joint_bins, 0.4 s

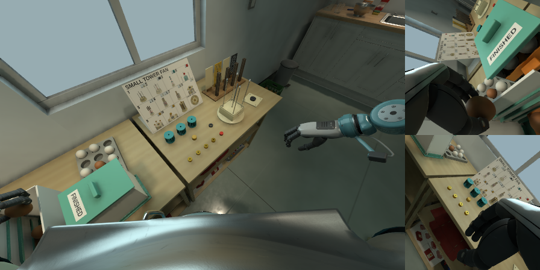R joints 2 104 -26 119 129 -31 -63, 340 -353 253, 3 2 -100, 51 86 3, 25, tips 15 27 125, 21 67 125, 5 67 125. L joints -48 23 70 124 91 -73 -74, 185 521 242, 28 24 -93, -81 59 -9, 35, tips 14 -22 125, 21 -71 125, 4 -71 125. Torso joints 408. Base. Head -3 55. Camera 110 -4 674, 57 -3 -82, -5 -100 0

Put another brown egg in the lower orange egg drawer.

127 128 128 128 127 128 128 68 128 128 128 128 128 128 128 128 128 128 84 123 131 97 152 134 52 128 128 128 128 128 128 128 128 128 129 128 128 128 128 128
